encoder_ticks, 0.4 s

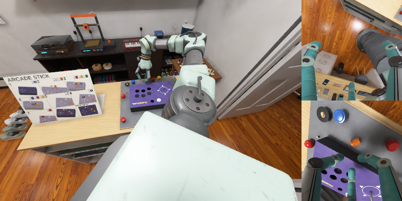R joints 99 85 -112 82 -103 91 -67, 382 -578 107, 3 20 -98, -83 -55 -14, 35, tips 0 -29 146, 21 12 145, -21 12 145. L joints 133 40 -94 98 -106 138 -80, 402 206 473, 0 0 -100, 0 -100 0, 142, tips 0 82 147, 71 -41 147, -71 -41 147. Torso joints 398. Base. Head -62 52. Camera 60 -69 606, 28 -55 -79, -89 -46 0
3176,3014,773,2982,881,3081,1286,35,0,-29,146,21,12,145,-21,12,145,3564,2502,980,3163,846,3623,1142,142,0,82,147,71,-41,147,-71,-41,147,398,0,0,2048,1338,2638

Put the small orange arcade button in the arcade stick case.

3206,2960,697,2873,957,3087,979,40,0,-29,147,24,14,146,-24,14,146,3563,2502,982,3163,844,3625,1142,142,0,82,147,71,-41,147,-71,-41,147,398,0,0,2048,1339,2637
